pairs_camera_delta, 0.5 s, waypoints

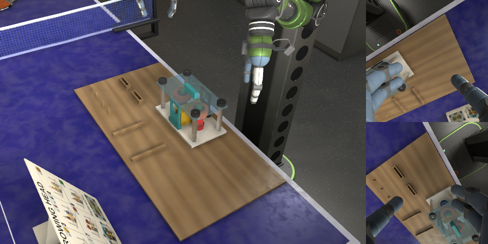R -87 -375 1327, -2 75 66, 99 -5 9, 69, tips 0 -44 145, 12 42 146, -12 43 147. L 181 -90 1015, -2 75 66, -4 66 -75, 69, tips 0 44 145, 12 -43 146, -12 -43 146. Base. Camera 901, 2 -75 -66

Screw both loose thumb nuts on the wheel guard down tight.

done
